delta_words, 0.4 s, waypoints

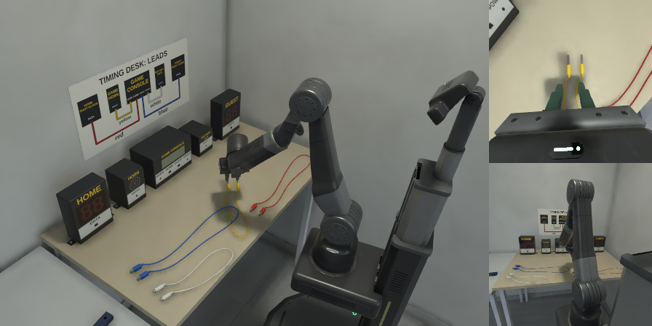R -2 1034 1291, -7 92 39, 98 0 18, 30. Base. Camera 1131, 3 60 80, 100 -4 0

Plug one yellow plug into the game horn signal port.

R left 13 down 25 away 47 tipaway 1 cw 2 B500500500
